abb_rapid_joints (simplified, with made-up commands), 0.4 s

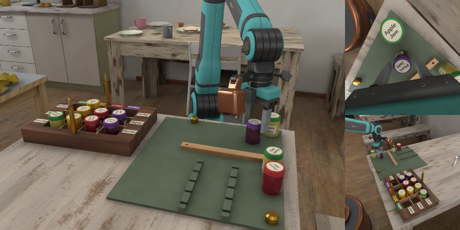R joints -33 3 111 0 66 64, 562 326 66, 0 0 -100, 52 86 0, 60. Camera 1388 472 467, -82 -40 -42, -44 90 -1
MoveAbsJ [-33.1,2.8,111.0,0.0,65.9,64.1], v10, fine, tool0;
g_MoveTo 60.0;

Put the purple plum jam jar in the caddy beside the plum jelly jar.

MoveAbsJ [-33.1,2.9,110.9,0.0,66.0,64.2], v10, fine, tool0;
g_MoveTo 38.3;
